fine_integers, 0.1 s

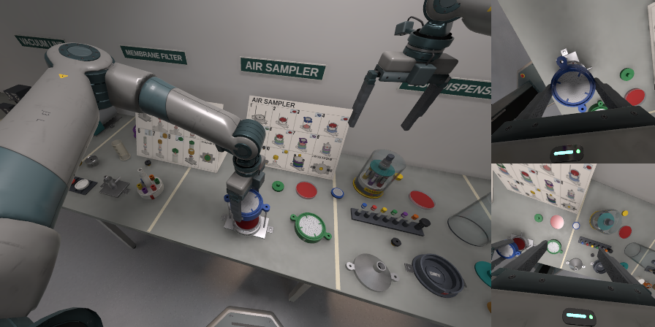R 605 -302 368, 0 0 -100, 0 -100 0, 128. L 462 39 140, 0 0 -100, 92 -40 0, 103. Base. Camera 136 7 672, 68 7 -73, 11 -99 0
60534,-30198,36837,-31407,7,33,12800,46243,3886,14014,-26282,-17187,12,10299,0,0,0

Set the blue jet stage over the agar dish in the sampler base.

60531,-30206,36837,-31410,3,13,12800,46232,3885,11239,-26298,-17181,7,9000,-15,-15,-1
